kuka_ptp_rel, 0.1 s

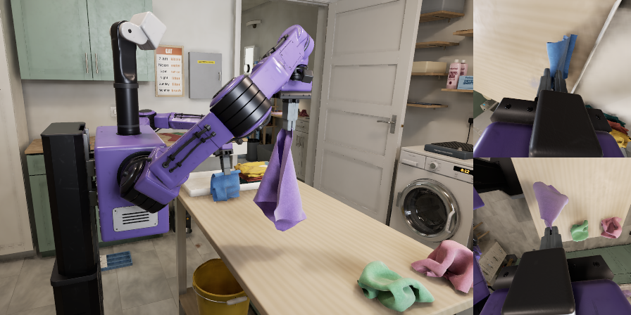R joints 144 39 71 84 7 -143 11, 451 -201 1230, -1 1 -100, 100 3 -1, 2. L joints 124 76 60 114 -38 -92 -117, 451 280 958, 2 -34 -94, -3 94 -34, 10. Torso joints 697. Base. Camera -8 -959 1357, 37 90 -24, 93 -37 2

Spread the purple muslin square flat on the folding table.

R: GRIP(0.0)
L: PTP_REL {A1 -0.36, A2 0.94, A3 -0.07, A4 -0.22, A5 0.32, A6 0.35, A7 -1.32}
L: GRIP(5.4)
